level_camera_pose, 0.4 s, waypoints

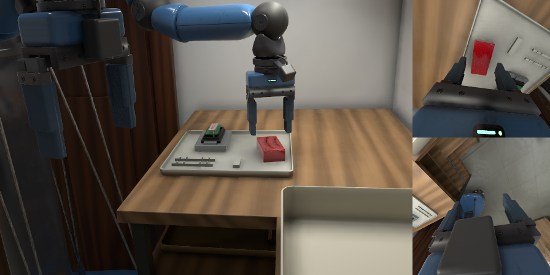R -132 122 411, 0 100 0, -51 0 -86, 94. L 124 263 828, 0 100 0, -100 0 -4, 66. Base. Camera 331, -2 32 95, 100 6 0
R467530353500600500449500414094 L531566457500600500400500496066 B500500500

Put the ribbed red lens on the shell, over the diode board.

L531573457500600500400500497066
